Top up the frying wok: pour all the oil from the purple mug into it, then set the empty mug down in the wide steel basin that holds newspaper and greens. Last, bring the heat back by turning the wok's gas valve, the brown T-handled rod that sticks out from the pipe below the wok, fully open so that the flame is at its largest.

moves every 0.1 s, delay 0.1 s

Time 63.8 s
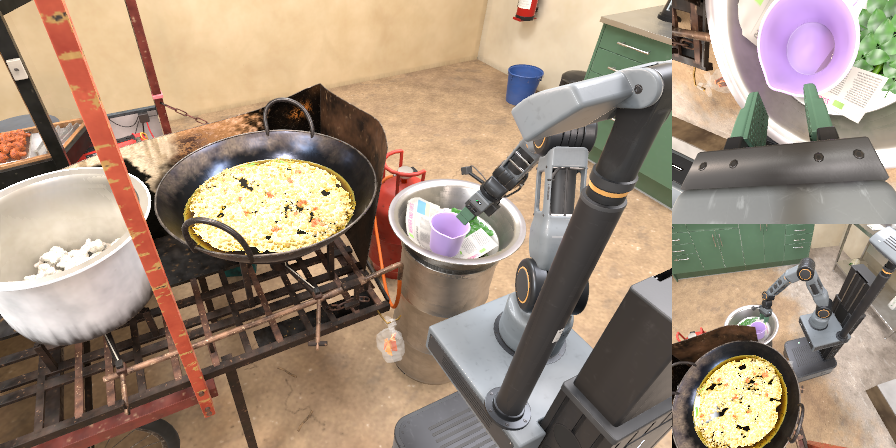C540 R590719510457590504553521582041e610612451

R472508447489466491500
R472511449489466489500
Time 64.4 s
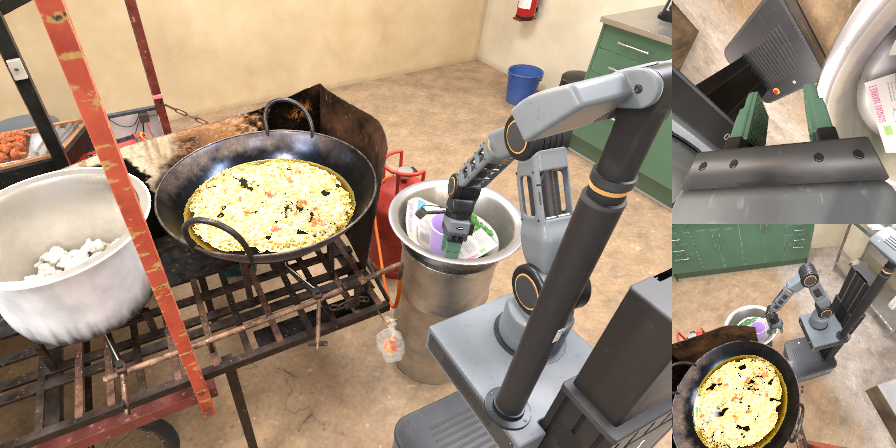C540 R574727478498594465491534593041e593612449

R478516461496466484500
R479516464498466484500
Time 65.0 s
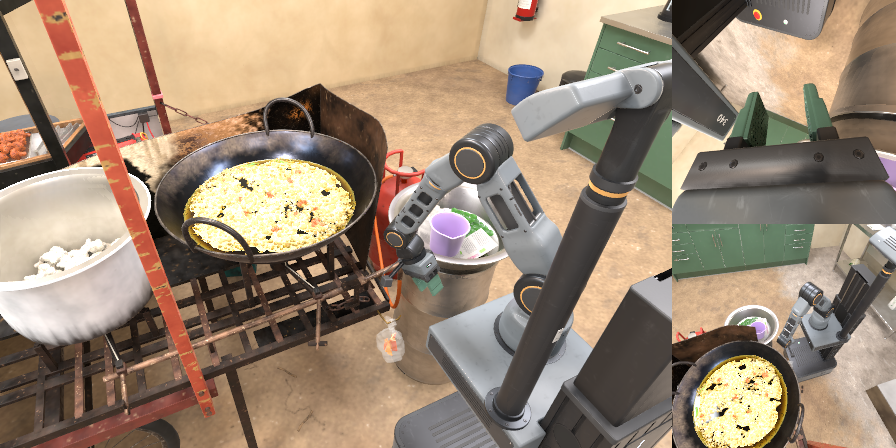C540 R559737455554583486442549565041e564621440

R472512474502466484500
R471511475502467484500
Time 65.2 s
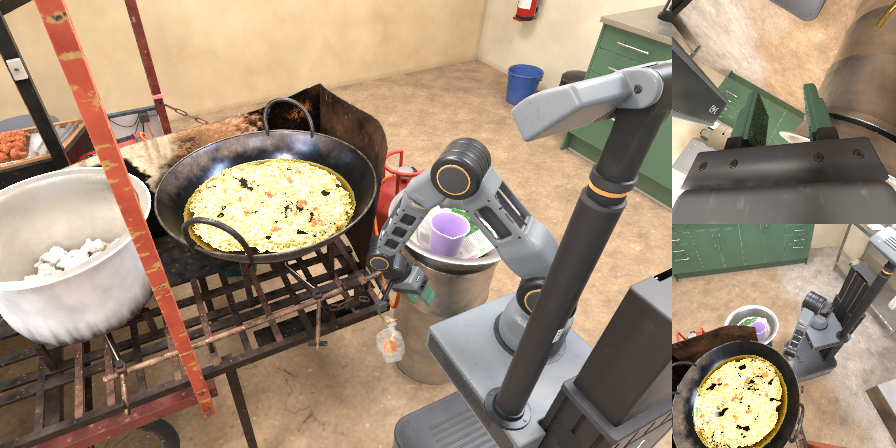C540 R553739449566575503433556549041e554627433

R470510476502468484500
R470509477502469484500
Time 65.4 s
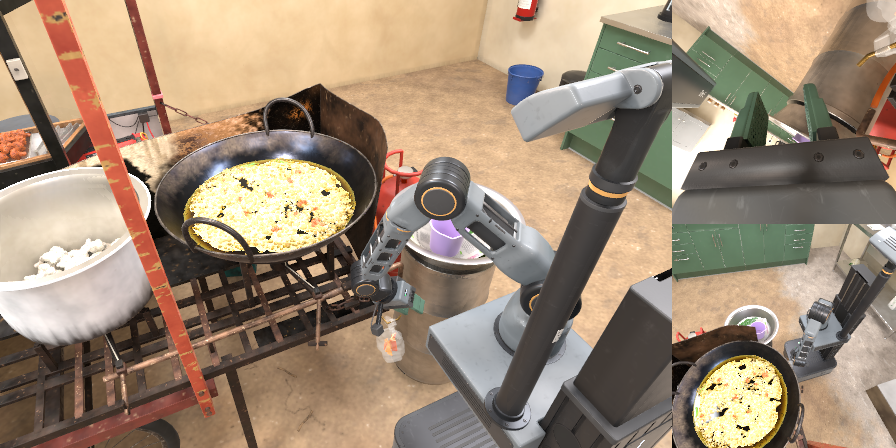C540 R546741444572566522431564533041e546633424

R467509476503469483500
R464509475504468482500
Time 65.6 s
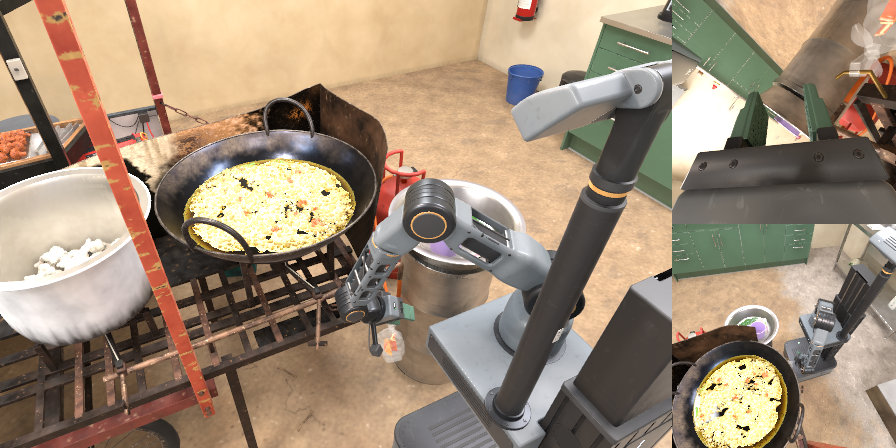C540 R538743438572556541434573518041e540641415

R462509475505468481500
R459508474505468481500
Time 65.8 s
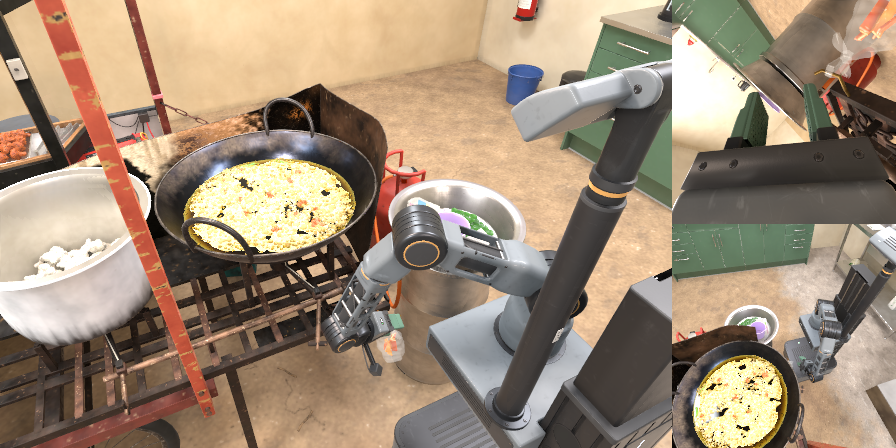C540 R530745432567543560442581506041e536650405

R457508474505468481500
R455508475506469481500
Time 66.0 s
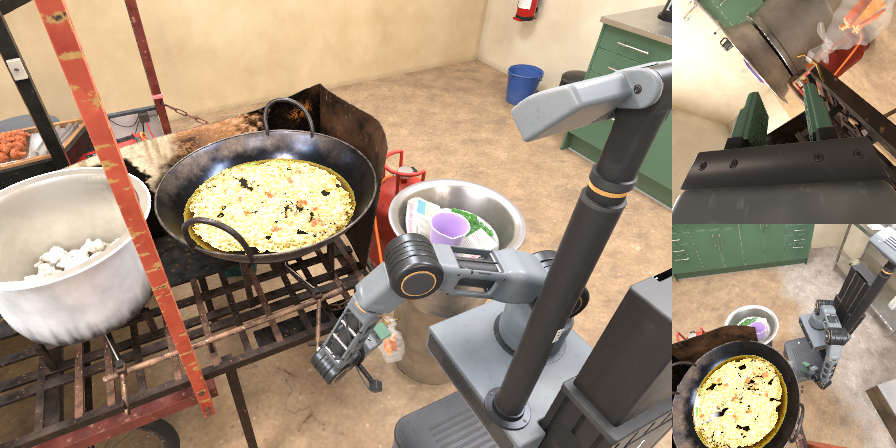C540 R520747426555531577454589497041e534659395

R453509476506470481500
R451509476507470481500
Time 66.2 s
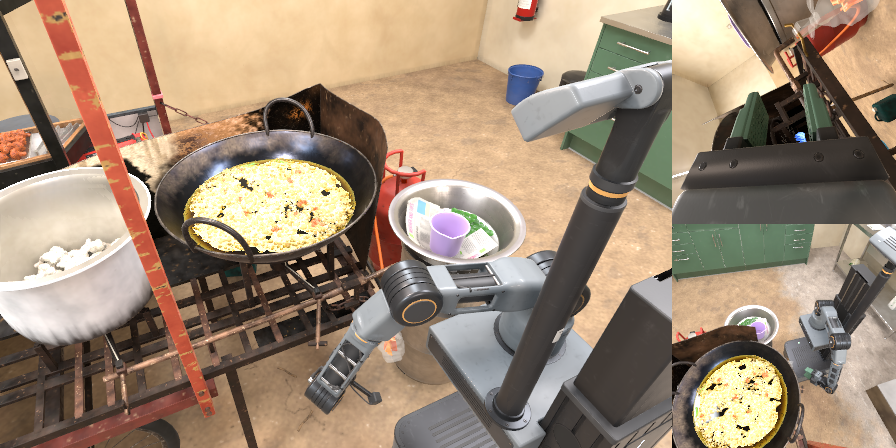C540 R510749420540520590469595493041e534668388

R451508479507471482500
R454507485507474483500
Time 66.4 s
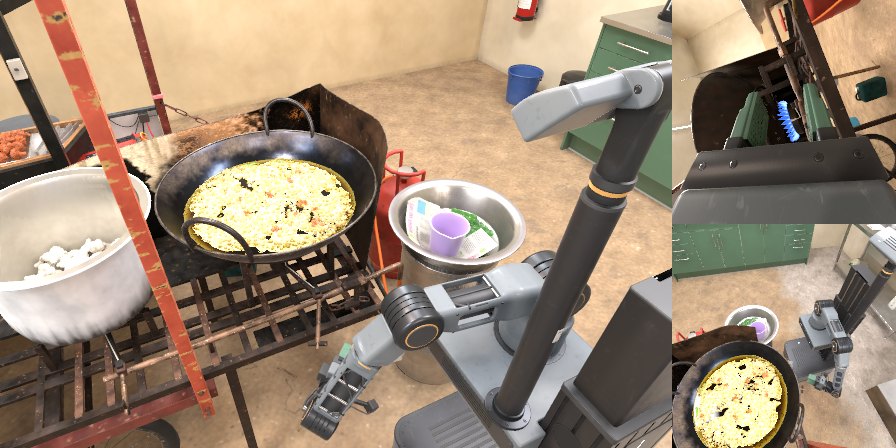C540 R499750414521510597484599494041e535678383

R462506495506479487500
R472504503505485491500
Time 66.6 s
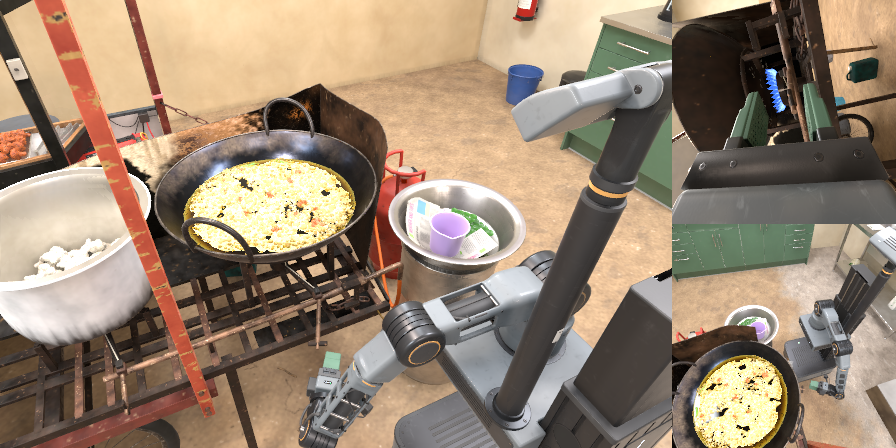C540 R490752412506503600495600498041e536684381

R484502508503491495500
R493501510500496498500
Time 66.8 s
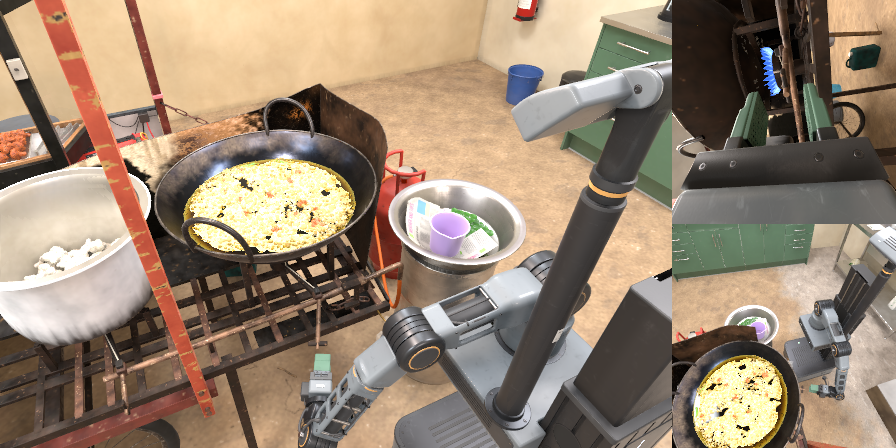C540 R486752413498500600500600500041e536686382

hold
R500500503
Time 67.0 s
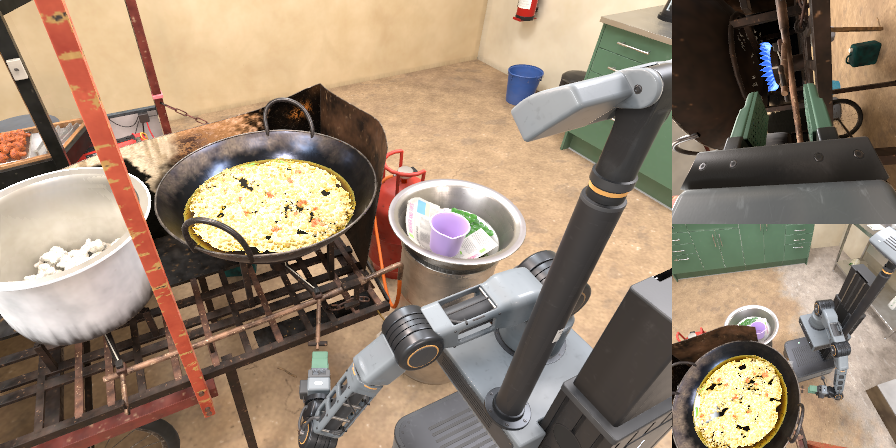C540 R486752415497500600500600500041e535685382

R500500501500500500500
R500500501
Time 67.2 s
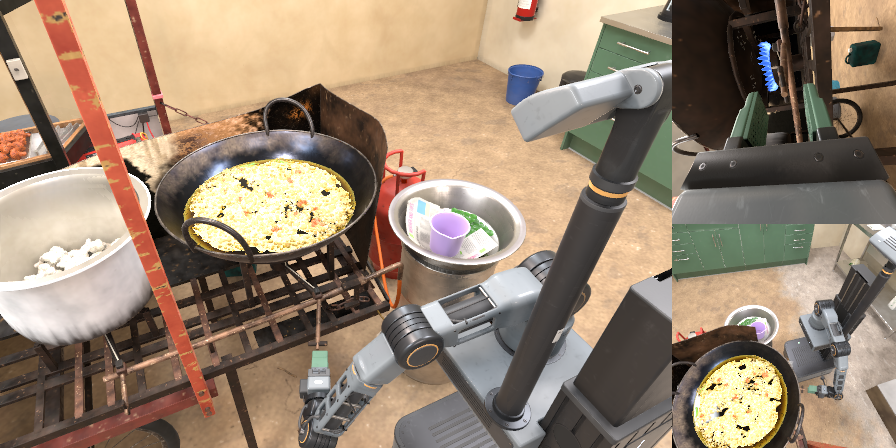C540 R486752415497500600500600500041e535685383

R500500501500500500497
R499500505500500500497
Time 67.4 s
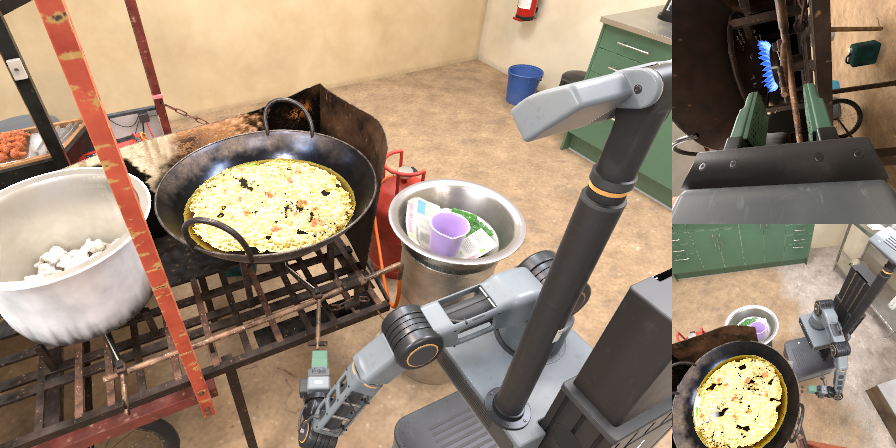C540 R486752415497500600500600500041e535685383

R497500509500500500493
R496499515
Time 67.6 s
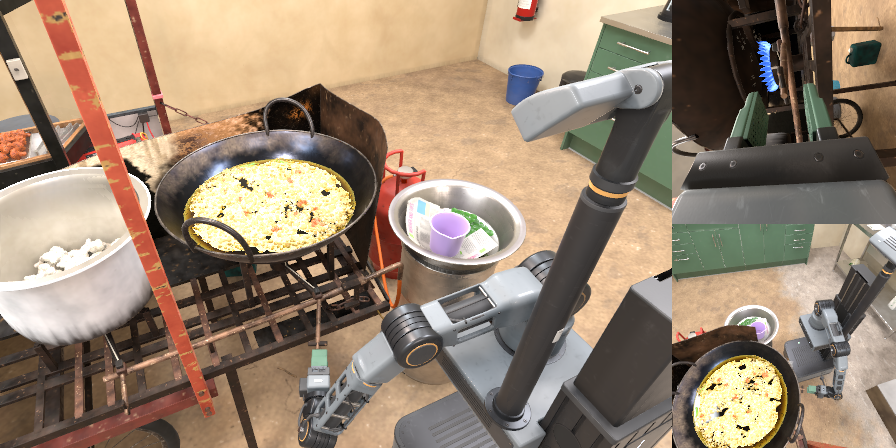C540 R485752417497500600500600500041e535686384

R496499520500501500489
R497500521
